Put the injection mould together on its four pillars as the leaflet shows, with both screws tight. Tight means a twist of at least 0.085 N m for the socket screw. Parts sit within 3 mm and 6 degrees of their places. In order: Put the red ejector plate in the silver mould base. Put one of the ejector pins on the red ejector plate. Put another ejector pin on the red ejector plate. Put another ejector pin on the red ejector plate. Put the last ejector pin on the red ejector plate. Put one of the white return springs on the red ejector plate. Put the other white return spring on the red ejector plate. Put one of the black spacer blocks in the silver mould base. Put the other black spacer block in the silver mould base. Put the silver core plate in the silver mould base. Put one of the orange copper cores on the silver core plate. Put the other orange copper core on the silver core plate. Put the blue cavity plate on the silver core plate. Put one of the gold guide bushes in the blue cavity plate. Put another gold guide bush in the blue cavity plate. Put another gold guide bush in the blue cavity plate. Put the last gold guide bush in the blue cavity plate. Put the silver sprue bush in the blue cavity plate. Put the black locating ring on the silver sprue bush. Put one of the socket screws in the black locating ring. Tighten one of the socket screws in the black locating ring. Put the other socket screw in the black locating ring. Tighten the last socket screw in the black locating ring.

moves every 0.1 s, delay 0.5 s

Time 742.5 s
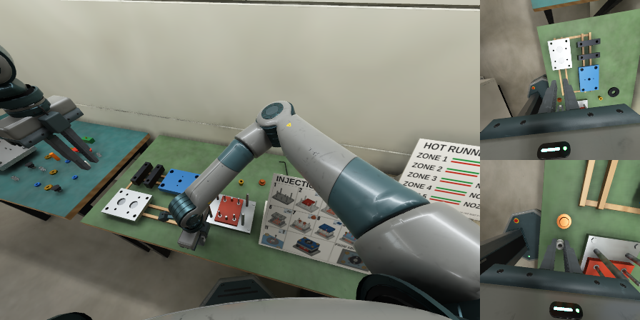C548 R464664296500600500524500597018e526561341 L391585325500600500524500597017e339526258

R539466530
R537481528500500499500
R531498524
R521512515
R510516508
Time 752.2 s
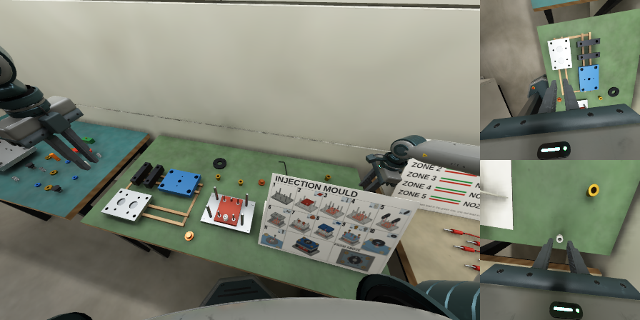C548 R640656347500600500524500597036e660550273 L390585325500600500524500597017e338526258

R499509498
hold
hold
R500499499
R500499499500500500464
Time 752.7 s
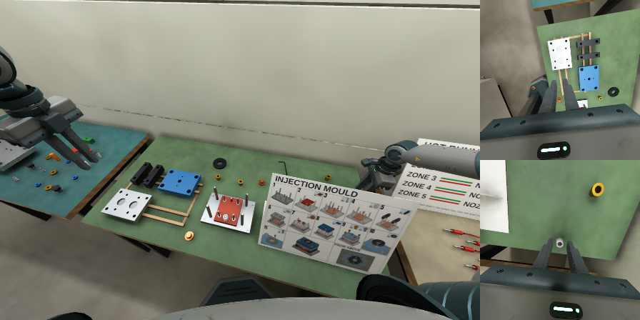C548 R639663347500600500524500597036e658551277 L390585325500600500524500597017e338526258

hold
hold
hold
hold
hold
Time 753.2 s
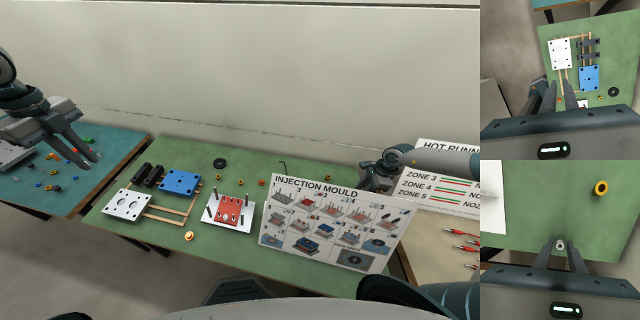C548 R639665347500600500524500597036e658552277 L390585325500600500524500597017e338526258

R499491499
R496481499
R483471500
R467465500
R451464501
R442464501
R438466501
R437466501e489489526
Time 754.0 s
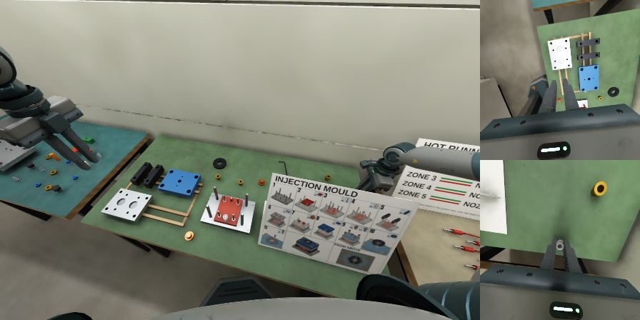C548 R638662346500600500524500597018e659551275 L390585325500600500524500597017e338526258

R438467500e486486530
R437466500
R437467500
R437466500
R437468501
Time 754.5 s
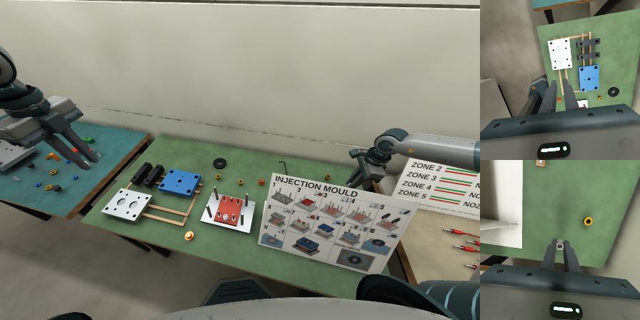C548 R616647347501600501524499597018e657548280 L390585325500600500524500597017e338526258

R436470501e471482543
R434475501e464481547
R432481501e460481548
R430488500
R430493500
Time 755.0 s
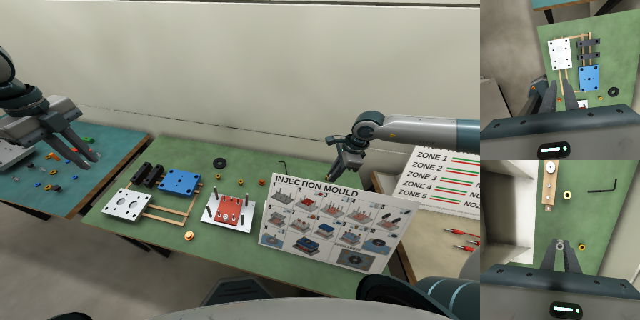C548 R589632348501600501524499597018e649541295 L390584325500600500524500597017e338526258

R430497500
R430499501e444496545
R430499500e440495542
R430500497e439496538
R431500490e440497533
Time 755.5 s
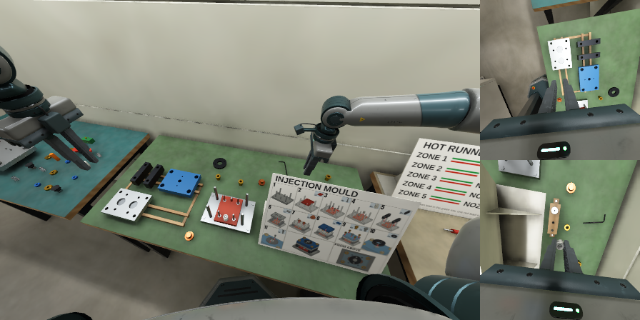C548 R563624349501600500524500597018e636535312 L390585325500600500524500597017e338526258

R433501483
R436508477
R439517474
R443527474
R447534476e442525517
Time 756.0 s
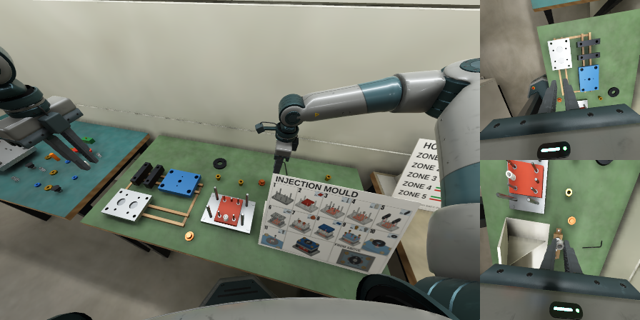C548 R533623349501600500524500597018e612532331 L390585325500600500524500597017e338526257

R455538479e448527512
R464539483e458527508 Le500500501
R478535489
R489526494
R497516498
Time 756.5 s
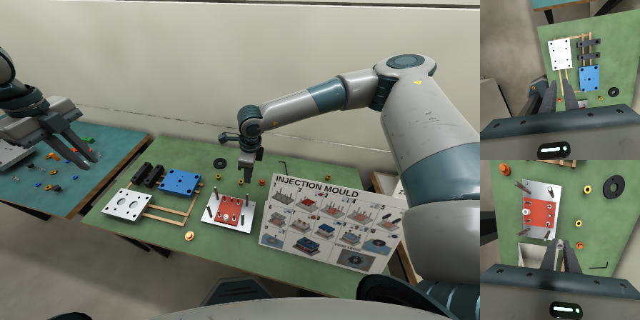C548 R505628341501600500524500597018e585535342 L390585325500600500524500597017e339526257

R501507499
hold
hold
hold
hold
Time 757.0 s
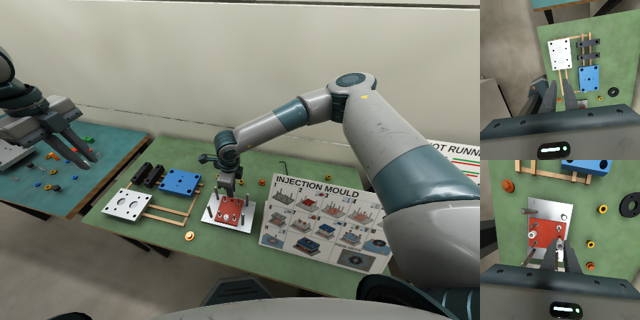C548 R490644335501600500524500597018e569546346 L390585325500600500524500597017e339526257

hold
hold
hold
hold
hold
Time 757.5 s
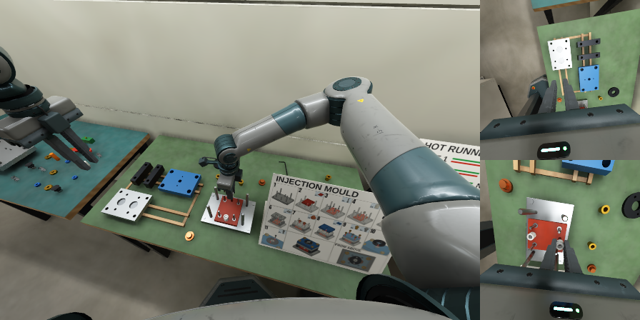C548 R490646335500600500524500597018e568547346 L390585325500600500524500597017e339526257

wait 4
R502500499
R503500499
hold
hold
hold
R501503499
R501508499
R501511499
R501511499
R501508499
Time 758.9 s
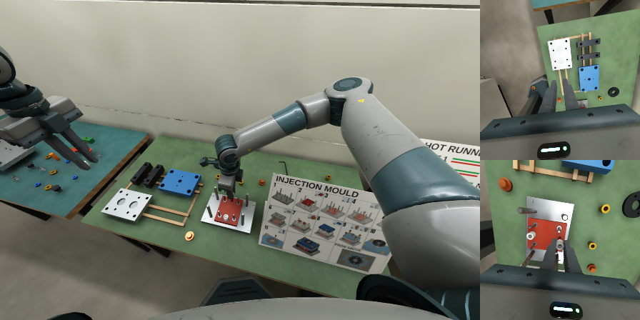C548 R491646335500600500524500597018e569548346 L390585325500600500524500597017e339526257

R501506499
hold
hold
hold
hold
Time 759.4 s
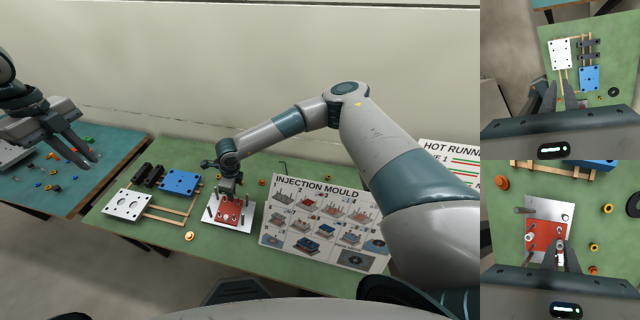C548 R491651334500600500524500597018e568551346 L390585325500600500524500597017e339526257

R502504499 L501492499500500500540
R502509499 L502489501500500500540
R502513499 L503499509500500498540
R502513499 L504516518499500496540
R502509499 L504535527498500494540
R502505499500500500510 L504546532498500492539
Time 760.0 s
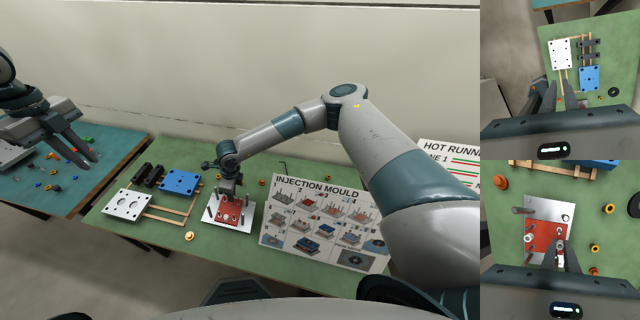C548 R491652335500600500524500597018e568552346 L390585325500600500524500597019e339526257

L504551534498500492500e507514526
R501499499 L504553535499500492500
R501491499 L504552535499500492500
R501482499 L505553535499500492500
R502466499e504474501 L504553535499500492500
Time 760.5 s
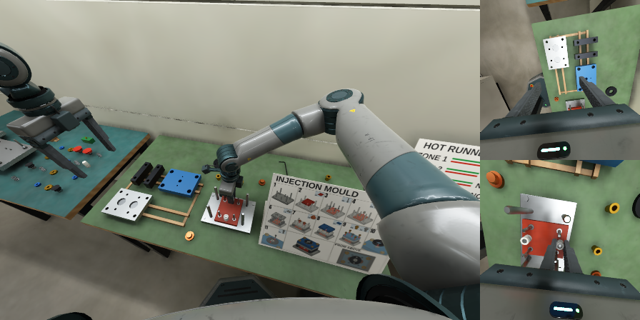C548 R491656335500600500524500597027e568555346 L391593333507600498524500597128e340528263

R505452499 L505553535500500492500
R512442500 L504552535500500492500
R521440500 L505552534500499492500e519529535
R529440501 L505551534499499493500e522529536
R533441501 L505548532499499493500e524530534
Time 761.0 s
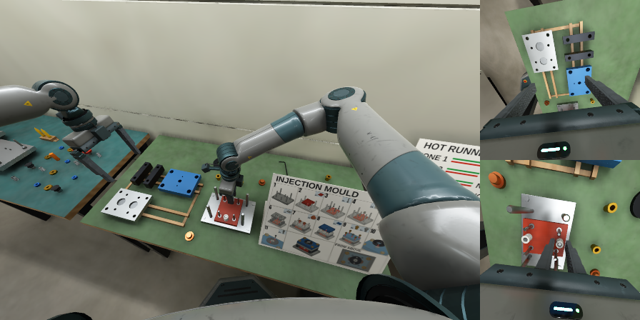C548 R491651334500600500524500597028e569551346 L393616348519598494524501597128e344536276

R534442501 L504539524500500495500
R534442501 L502527515
R534442501 L501514506501500499500
R535443501e538468479
R540447502e541472476
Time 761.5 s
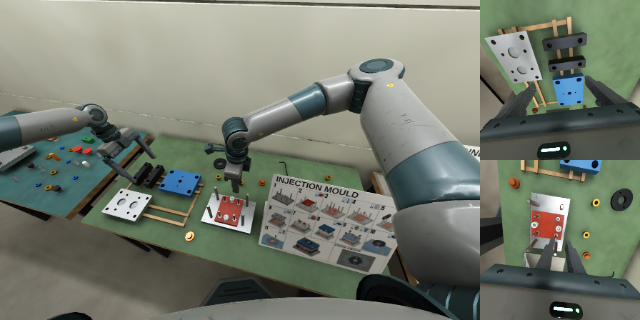C548 R499627335499600501524499597028e580533343 L394639363530595491524501597128e353548290

R546453503e545478473
R553464503e551489471
R560474503e554497468
R564482504e555504466
R565486505e553508464
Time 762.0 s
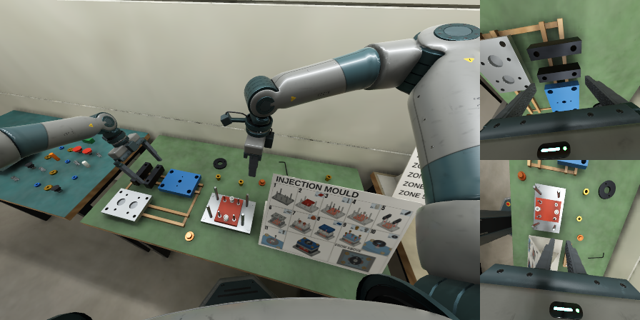C548 R512604336499600501524500597028e594521336 L394647367533594492524500597128e356553294

R566488504e551511462
R566489504e549513460
R566489504e545514459
R566490504e541516459
R564490504e535515461
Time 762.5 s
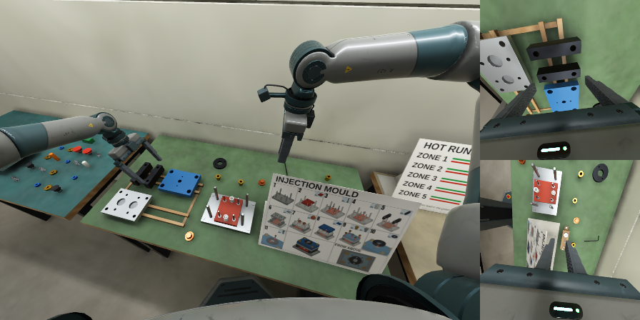C548 R539590338499600500524500597028e622517319 L394646368533594492524500597128e355553294

R560491504
R545495503
R528500501
R513502500
hold
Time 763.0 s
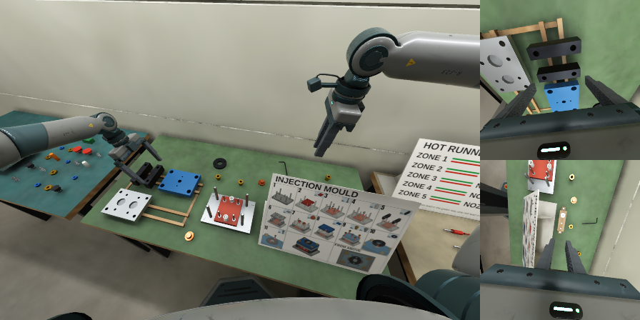C548 R567586340499600500524500597028e642523300 L394646368533594492524500597128e355553294

hold
L500499499
hold
hold
hold
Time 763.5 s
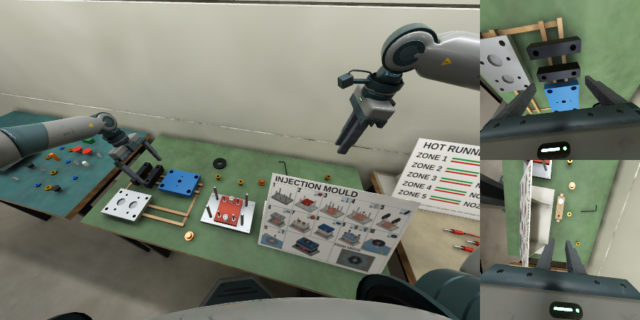C548 R579585342499600500524500597028e649527292 L394646368533594492524500597128e355553294

hold
hold
hold
hold
R499499499 L499499499
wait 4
L498506498
L497513498
